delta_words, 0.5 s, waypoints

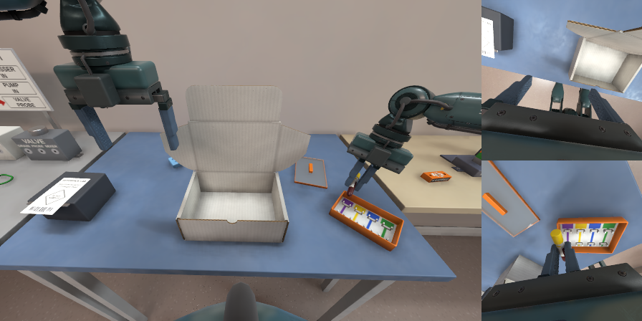R 294 321 324, -25 96 -12, 80 13 -58, 12. L -178 157 261, 0 100 0, 100 0 0, 110. Base. Head 0 37. Camera 1251, 0 60 80, 100 0 0

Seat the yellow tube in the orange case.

R right 14 down 28 near 44 tipnear 13 cw 8 tipleft 1 close 3 L right 0 B500500500
